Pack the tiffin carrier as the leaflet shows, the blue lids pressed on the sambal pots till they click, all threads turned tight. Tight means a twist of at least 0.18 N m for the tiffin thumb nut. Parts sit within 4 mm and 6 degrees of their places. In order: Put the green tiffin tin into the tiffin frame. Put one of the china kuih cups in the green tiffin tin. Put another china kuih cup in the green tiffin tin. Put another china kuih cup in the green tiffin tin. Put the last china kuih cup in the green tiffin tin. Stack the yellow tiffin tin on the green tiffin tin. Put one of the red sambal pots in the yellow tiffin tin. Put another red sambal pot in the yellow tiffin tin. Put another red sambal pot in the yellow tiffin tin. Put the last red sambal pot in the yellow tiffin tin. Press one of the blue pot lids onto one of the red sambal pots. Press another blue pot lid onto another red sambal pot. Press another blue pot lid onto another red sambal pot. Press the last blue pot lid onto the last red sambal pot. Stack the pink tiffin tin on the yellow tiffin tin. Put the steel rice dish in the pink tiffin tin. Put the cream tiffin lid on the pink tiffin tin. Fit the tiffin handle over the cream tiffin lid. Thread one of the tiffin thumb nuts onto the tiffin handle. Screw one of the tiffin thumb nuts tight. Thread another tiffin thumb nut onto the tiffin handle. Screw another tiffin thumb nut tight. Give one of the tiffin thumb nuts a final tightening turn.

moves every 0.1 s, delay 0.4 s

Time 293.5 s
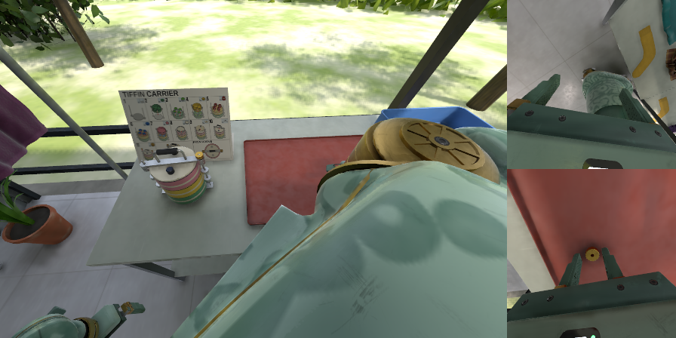C552 R584638331500600500485500599038e618540284 L413654235500600499564500577110e457612180 E450552

hold
R500499500500500500481
hold
hold
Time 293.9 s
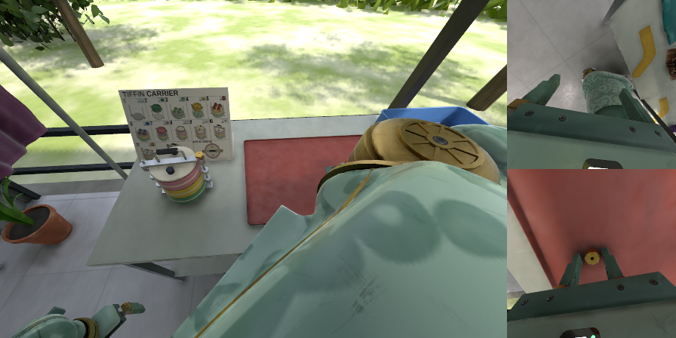C552 R584640331500600500485500599038e618539287 L413654235500600499564500577110e457612180 E450552

hold
hold
R499500499501500500494
hold
R500500500500500500500
